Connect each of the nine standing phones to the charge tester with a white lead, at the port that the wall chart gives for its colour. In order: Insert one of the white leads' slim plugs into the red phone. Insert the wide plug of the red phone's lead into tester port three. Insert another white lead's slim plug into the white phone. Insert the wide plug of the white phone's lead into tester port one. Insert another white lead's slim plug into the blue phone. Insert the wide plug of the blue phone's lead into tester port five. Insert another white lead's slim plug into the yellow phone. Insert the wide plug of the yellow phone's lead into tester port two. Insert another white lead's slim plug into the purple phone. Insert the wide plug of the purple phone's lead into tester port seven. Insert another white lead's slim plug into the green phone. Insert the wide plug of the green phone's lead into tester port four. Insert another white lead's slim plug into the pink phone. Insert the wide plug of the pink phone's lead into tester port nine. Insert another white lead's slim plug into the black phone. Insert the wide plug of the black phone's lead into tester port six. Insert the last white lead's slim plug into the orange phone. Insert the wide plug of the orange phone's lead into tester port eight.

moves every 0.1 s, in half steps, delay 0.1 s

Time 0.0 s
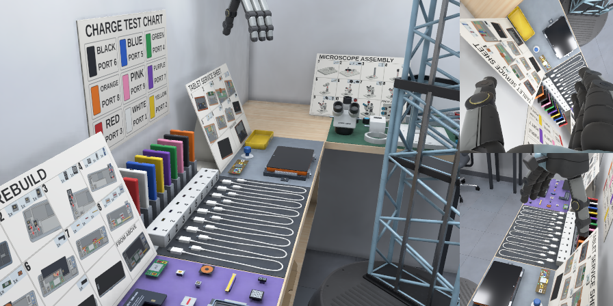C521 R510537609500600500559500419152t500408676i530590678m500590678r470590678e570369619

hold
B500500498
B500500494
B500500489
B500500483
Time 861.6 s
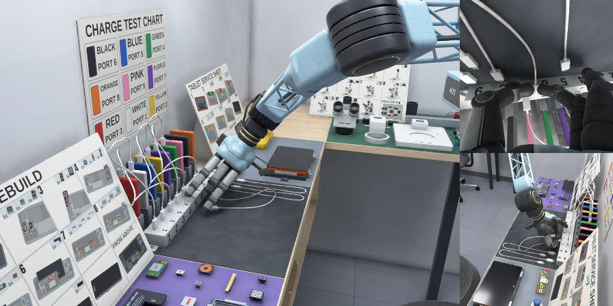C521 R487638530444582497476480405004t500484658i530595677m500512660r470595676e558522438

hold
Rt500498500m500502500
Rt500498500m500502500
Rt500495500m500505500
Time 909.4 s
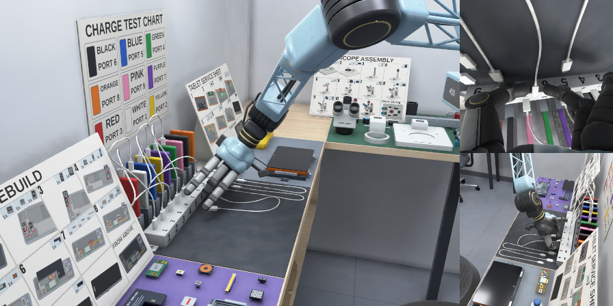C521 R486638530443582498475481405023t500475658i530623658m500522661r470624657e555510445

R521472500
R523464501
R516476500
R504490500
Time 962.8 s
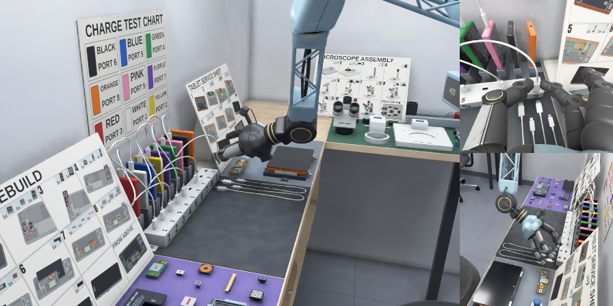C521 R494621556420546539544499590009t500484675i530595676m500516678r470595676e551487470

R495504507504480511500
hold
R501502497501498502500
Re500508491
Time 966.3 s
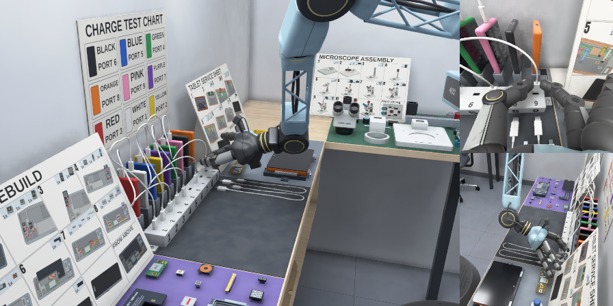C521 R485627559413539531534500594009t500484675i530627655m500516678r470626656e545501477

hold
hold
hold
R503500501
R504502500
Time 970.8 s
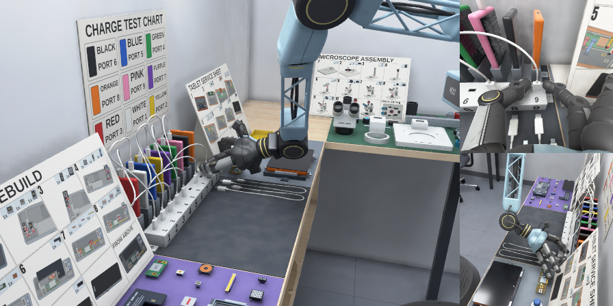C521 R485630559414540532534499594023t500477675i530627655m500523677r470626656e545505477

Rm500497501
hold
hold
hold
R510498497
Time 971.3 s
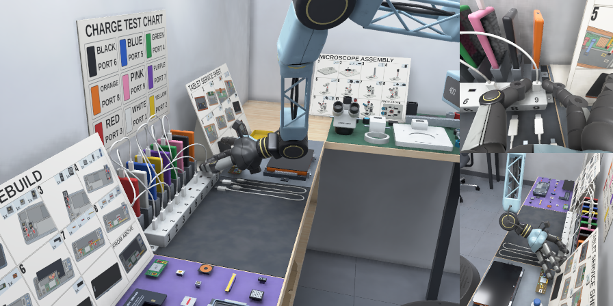C521 R485630559414540532534499594018t500479675i530627655m500521678r470626656e545505477

R520498495
R534496490
R545494486e504496486
R556490485e505496481
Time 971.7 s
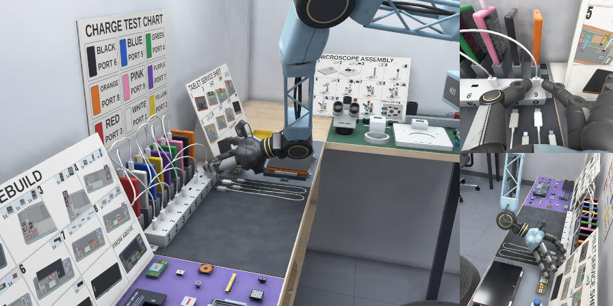C521 R489630558414540532534499594018t500479675i530626655m500521678r470626656e545504476

R557488484e505496488
R538492490e502496492
hold
R500502500
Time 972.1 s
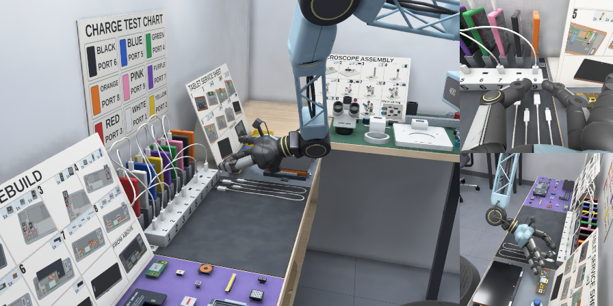C521 R500628555414540532534499594018t500479675i530626655m500521678r470626656e546503473

hold
hold
Rt500499501m500501501
Rt500490505m500510504
Rt500466508i500499501m500527505
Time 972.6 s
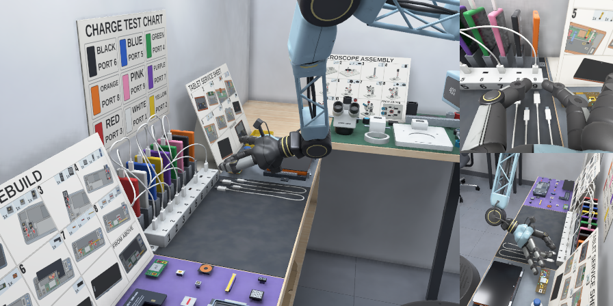C521 R500628555414540532534499594019t500479676i530626655m500521678r470626656e546503473

Rt500445505m500551504r500499501
Rt500441498i500498501m500550500
Rt500454493i500499501m500540495
Rt500476493m500525494r500499501
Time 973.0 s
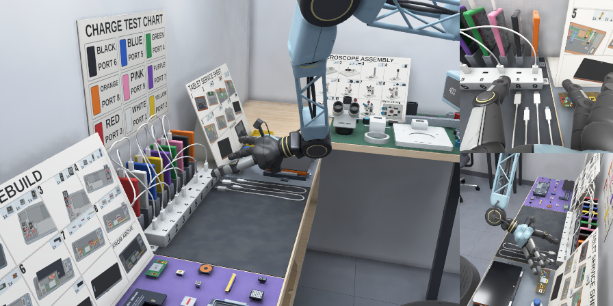C521 R500628555414540532534499594122t500426682i530624657m500572683r470626656e546503473

Rt500488496
Rt500493497
Rt500498498m500500499
Rt500504499m500495500
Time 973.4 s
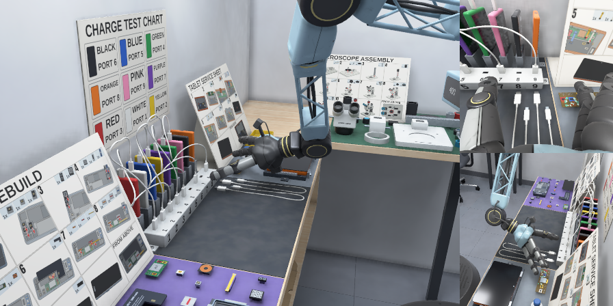C521 R500628555414540532534499594152t500408677i530625657m500590679r470625657e546503473

Rt500508499m500491499
Rt500509500m500490500
Rt500510499m500490499
Rt500509500m500490500
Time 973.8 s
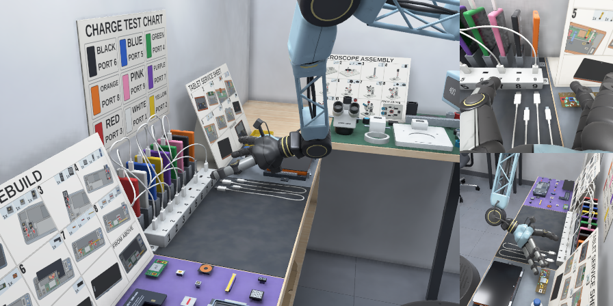C521 R500628555414540532534499594139t500417676i530625657m500579678r470625657e546503473

Rt500508500m500489500
Rt500507500m500489500
Rt500506500m500489500
Rt500507500m500489500
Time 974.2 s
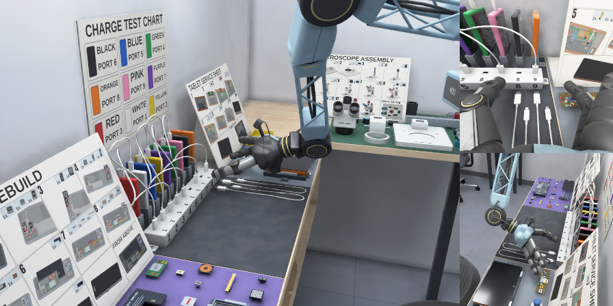C521 R500628555414540532534499594116t500426676i530625657m500566678r470625657e546503473

Rt500507499m500489500
Rt500508499m500488500
Rt500509499m500488499
Rt500509500m500488494
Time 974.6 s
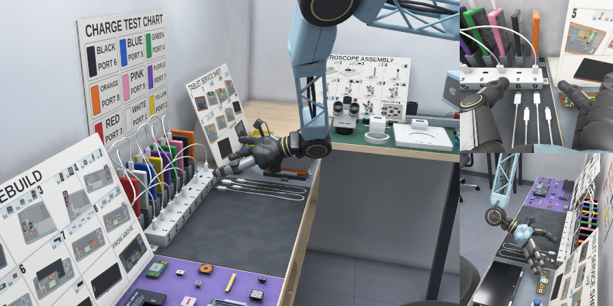C521 R500628555414540532534499594095t500435676i530625657m500553678r470625657e546503473

Rt500509500m500488489
Rt500510500m500489485
Rt500510500m500490487
Rt500509498m500490492
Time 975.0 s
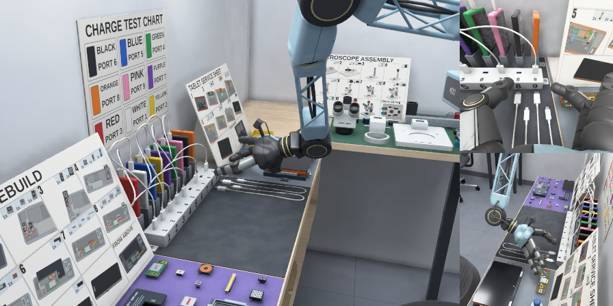C521 R500628555414540532534499594069t500444676i530625657m500536665r470625657e546503473

Rt500510493m500490497
Rt500511488m500494499
Rt500511484m500495500
Rt500511488m500496500
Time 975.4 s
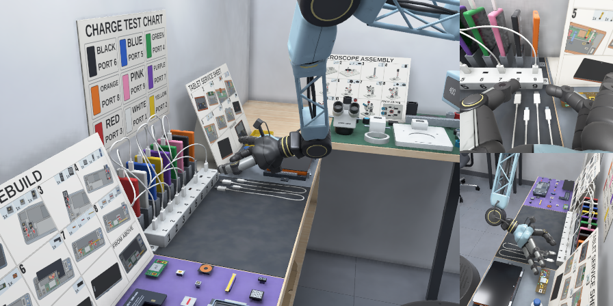C521 R500628555414540532534499594045t500458668i530625657m500527660r470625657e546503473

Rt500510493
Rt500508498
Rt500506500
Rt500505500
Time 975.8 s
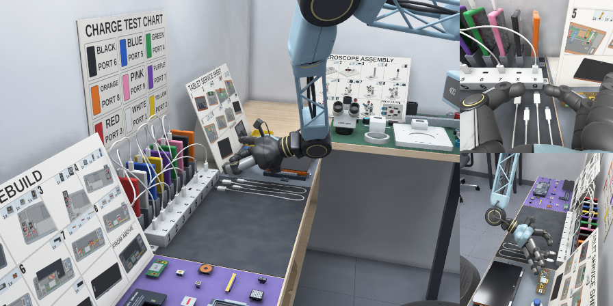C521 R500628555414540532534499594031t500469657i530625657m500523660r470625657e546503473

Rt500503500m500499500
Rt500504499i500498502m500495498r500498502
Rt500502500i500499500m500500501r500500499
Rm500498499r500499500
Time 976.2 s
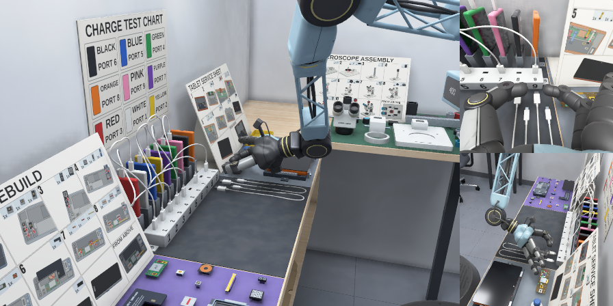C521 R500628555414540532534499594024t500473657i530624657m500521659r470624658e546503473

Ri500501499m500503501r500502498
R502498499501500497500t500501500i500505496r500505496
R508492498507500484500i500505496m500502501r500505496
R515486494516498471500
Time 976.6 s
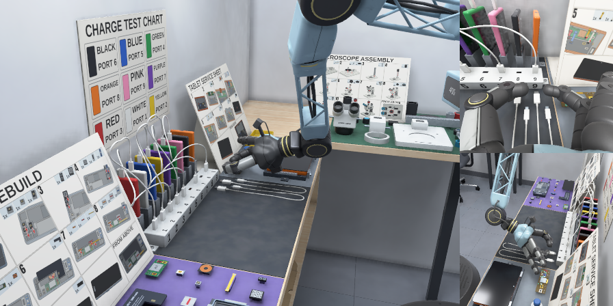C521 R500628555415541532534498594025t500474658i530623658m500523660r470623658e546502473

R517482493518494462500
R516484491517488461500e528442461
R511484496518482462500e524450470
R510486494517478465500
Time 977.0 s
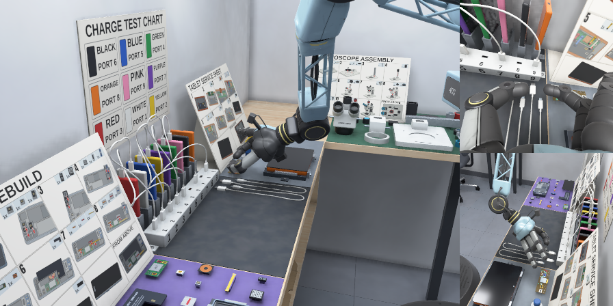C521 R503625554425558533524478594025t500475658i530623658m500523660r470624658e551492465

R509488495516474468500
R507492496516472471500
R504492495515470473500
R504494495514466476500e507478508
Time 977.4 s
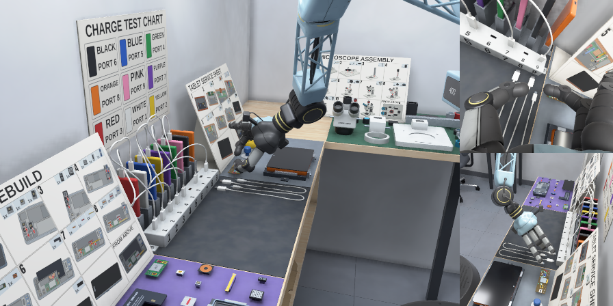C521 R505623552434570527499463593025t500475658i530623658m500523660r470623658e554484464

R503496498512464477500
R502496495512464480500e503486510
R500496496512464481500
R500498496513462483500
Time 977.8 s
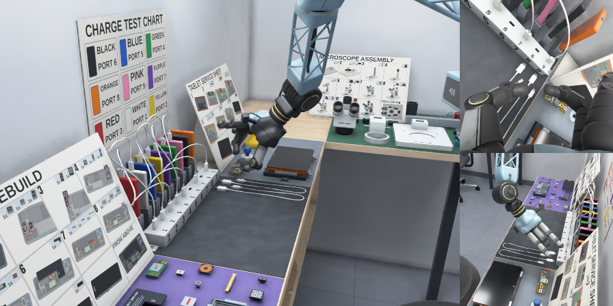C521 R506622551440578518468456584025t500475658i530623658m500523660r470623658e555480465

R499498498512462484500e498498508
R499500498512462484500
R498500497513460486500
R495500496512460489500e495510503
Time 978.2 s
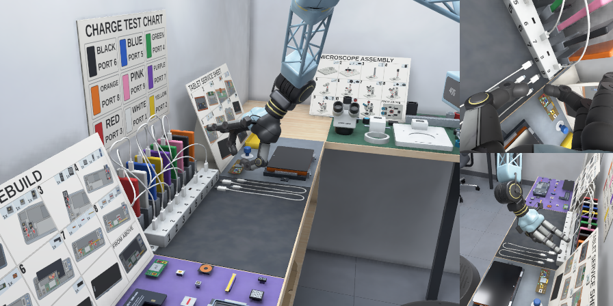C521 R506622550445583509441454566025t500475658i530623658m500523660r470623658e555480466

R496502498510460490500
R495502496511460491500
R496502498511460491500e494518497
R495502496511460491500
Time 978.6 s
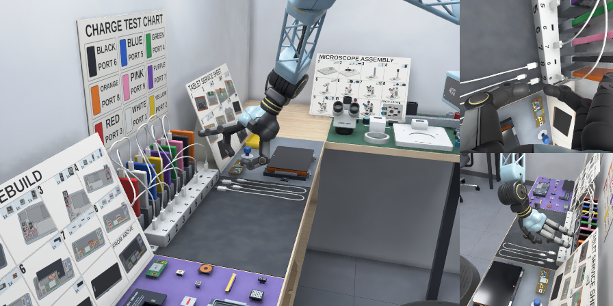C521 R505623549450587501421454540025t500475658i530623658m500523660r470623658e554482467

R494504497512460493500
R495504498512460493500
R494504497512458493500e494522497
R494504497510458494500
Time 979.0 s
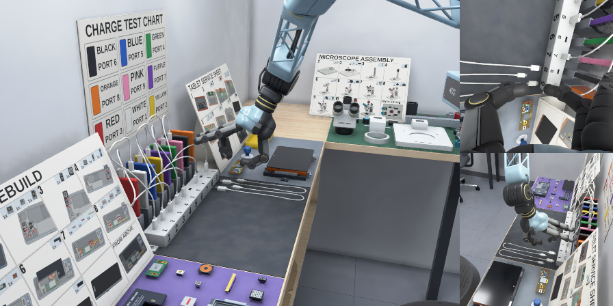C521 R504623548456590494411456510025t500475658i530623658m500523660r470623658e553486466

R494504497511458496500e494524497
R495504498511460496500
R493506495511460496500
R491506496511458496500e494524497
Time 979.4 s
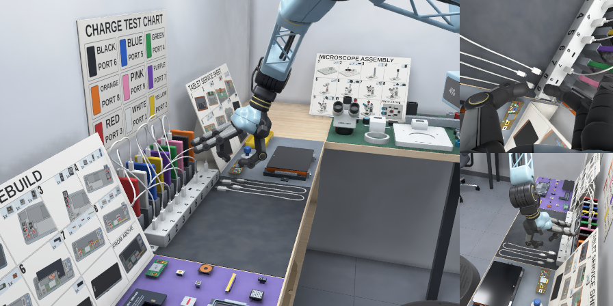C521 R503624547461592490411460478025t500475658i530623658m500523660r470623658e551491465

R494508497510458497500e493530492
R493508495510458497500e494526494
R491506496512458498500
R492506498512460498500
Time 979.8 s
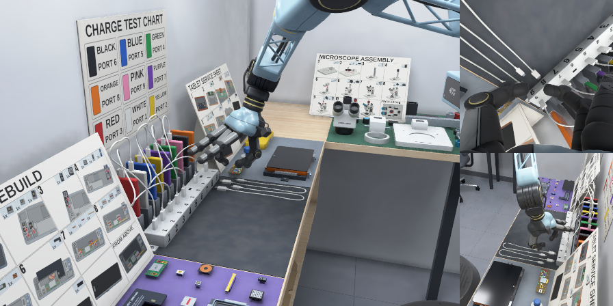C521 R501626546468594486422466447025t500475658i530623658m500523660r470623658e550496464

R491508496511460499500
R490510494511458499500
R491512496512458498500e498530488
R491510496512460498500
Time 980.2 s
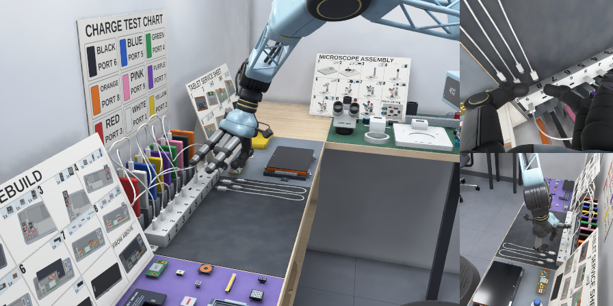C521 R499628545474595485443472423025t500475658i530623658m500523660r470623658e549500463

R491512496514460497500
R489514497514460497500
R488516495515460494500
R487518493516462491500
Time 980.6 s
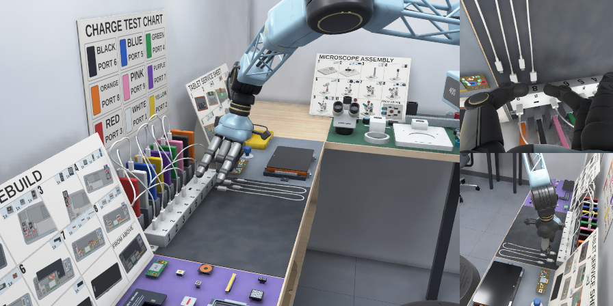C521 R497631545480597488468482407025t500475658i530623658m500523660r470623658e549506460

R487526493519472485500
R490530494520482479500e506560467
R494520497513492486500
R497506499504498495500
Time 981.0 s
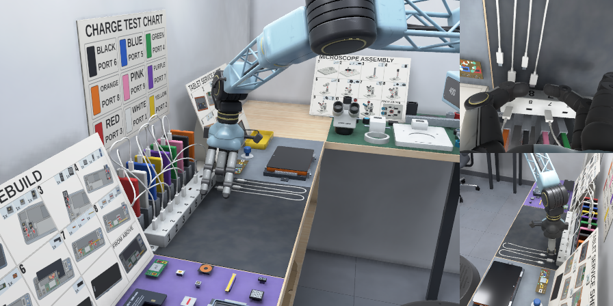C521 R495637543494600498486498401025t500475658i530623658m500523660r470623658e550516454

hold
hold
hold
hold
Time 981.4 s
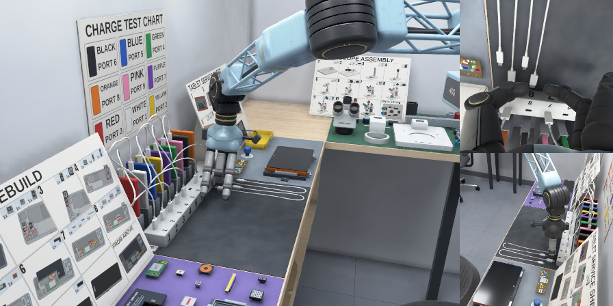C521 R495637543494600499486498401025t500475658i530623658m500523660r470623658e550518454

R503514501
R503528498
R502530499
R500522500500498500500
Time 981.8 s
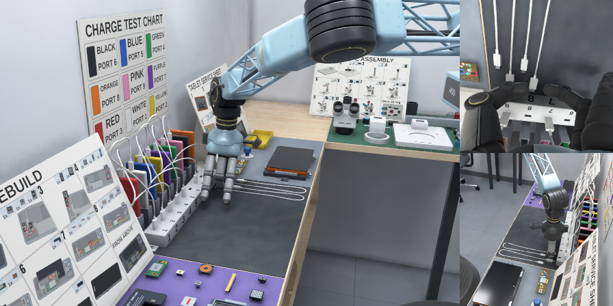C521 R495641543494600499486498401025t500475658i530623658m500523660r470623658e550519454

R500514500
R501508497500500500500
R499504489
R496504481
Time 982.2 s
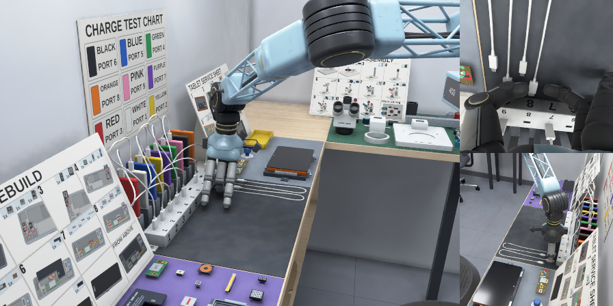C521 R495643543495600499486498401025t500475658i530623658m500523660r470623658e550521454

R494504478
R494504478
R494502478
R496500477
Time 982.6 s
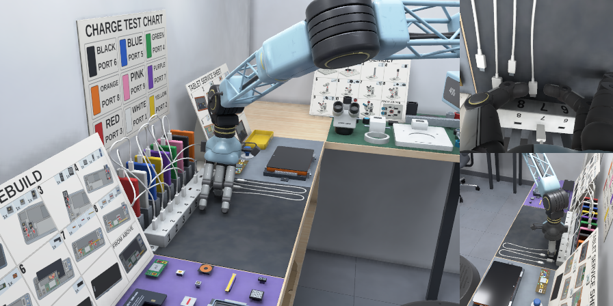C521 R494644538495600499486498401025t500475658i530623658m500523660r470623658e551521452

R496500477
R494500478
R494500478e508508482
R493498476e508508482
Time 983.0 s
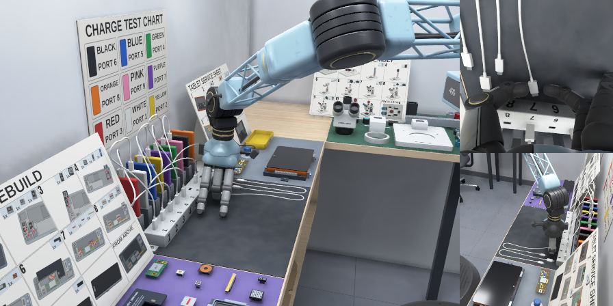C521 R493644533495600499486498401025t500475658i530623658m500523660r470623658e552521449

R495500475e507502484
R494500478e507498487
R495500480e507500487
R495500480e506498490
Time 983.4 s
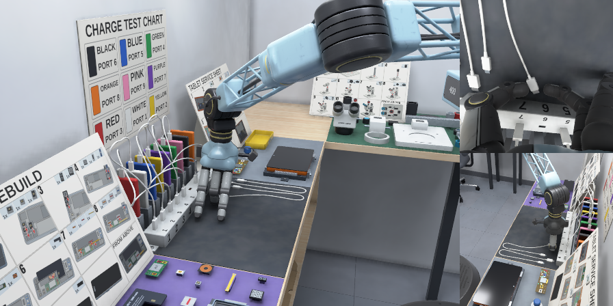C521 R492644528495600499486498401025t500475658i530623658m500523660r470623658e554522445

R497500486
hold
hold
hold
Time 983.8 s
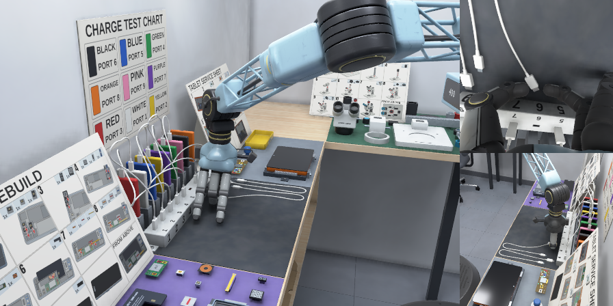C521 R491644526495600499486498401025t500475658i530623658m500523660r470623658e555521443

R502492503t500502500m500498500
R505482509i500501499m500497499r500501499
R512472514t500504499i500498501m500494498r500498501
R520470519t500501500i500501499m500499500r500501499
R529478532500506500500i500504497r500504497
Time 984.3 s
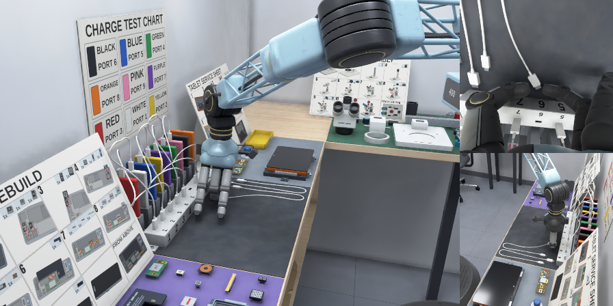C521 R493641528494600499486498401020t500476657i530622659m500520659r470622659e555519444

R535490547500510500500i500505496m500502501r500505496
R538496555500512500500
R538498555502514499500i500501499r500501499
R538498555502514499500e488508523
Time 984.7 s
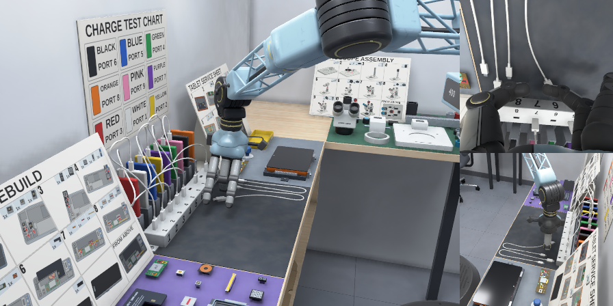C521 R500638536494600499481498402020t500477658i530624657m500520660r470624657e553516447

R536498551499512498500
R521498534
R507500512500502500500
hold
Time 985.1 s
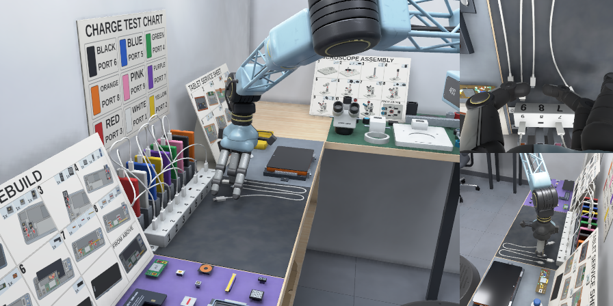C521 R506637547495600499473498404020t500477658i530624657m500520660r470624657e551516452

hold
hold
hold
hold
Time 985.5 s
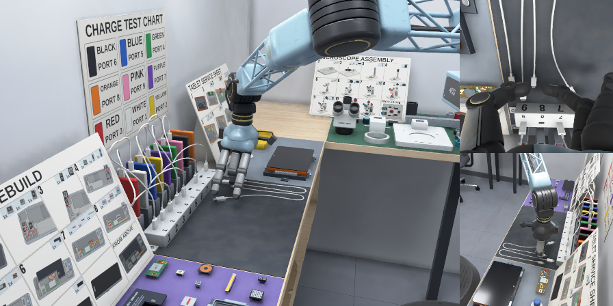C521 R506637546494600500473498404020t500477658i530624657m500520660r470624657e551516452

R500512500
R501524502
R501528502
R501522502
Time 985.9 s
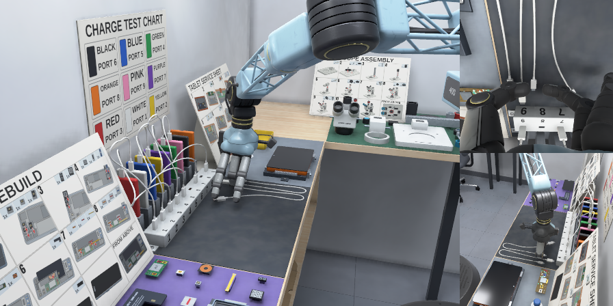C521 R506641547495600500472498404020t500477658i530624657m500520660r470624657e551518453

R500516500
R500512500
R499508498
R500504496
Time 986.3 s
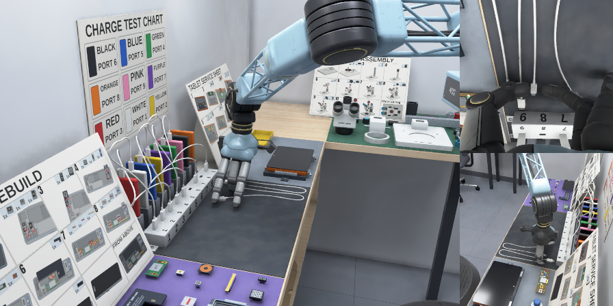C521 R506644547495600500472498404020t500477657i530624657m500520660r470624657e550520453

hold
hold
R500502500
Rt500500501
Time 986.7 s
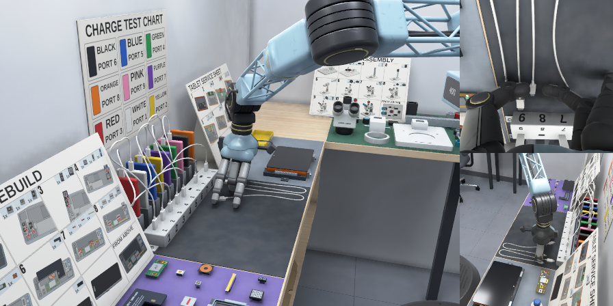C521 R506644546495600500473499404020t500477657i530624657m500520660r470624657e550520453

hold
hold
Rt500504500m500497500
Rt500505500m500495500
Rt500505500
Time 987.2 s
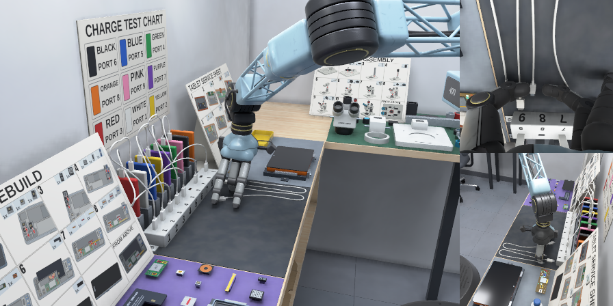C521 R506644546495600500473499404020t500477658i530624657m500520660r470624657e550520453

Rt500504500m500495500
R500502500t500499500m500495500
Rm500495500
Rm500495500
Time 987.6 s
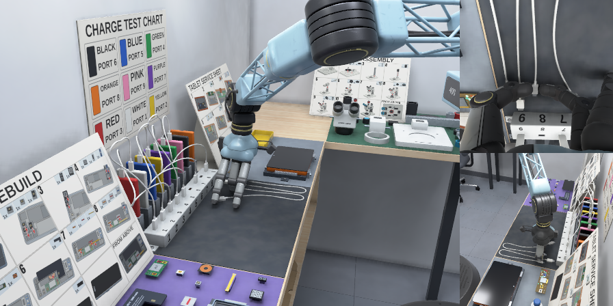C521 R506644546495600500473499404009t500482658i530624657m500514660r470624657e550520453

Rm500495500
Rt500501500m500499499
Rt500504499i500497502m500496498r500497503
Rt500505499i500493506m500496497r500493506
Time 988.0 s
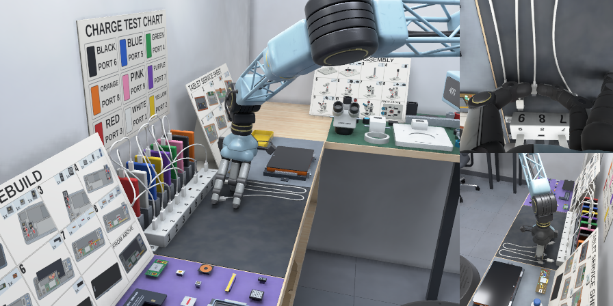C521 R506644546495600500473498404007t500480658i530624657m500510660r470624657e550520453

Ri500493506r500493506
Ri500492506
Ri500492506m500495498r500495504
Rr500495503
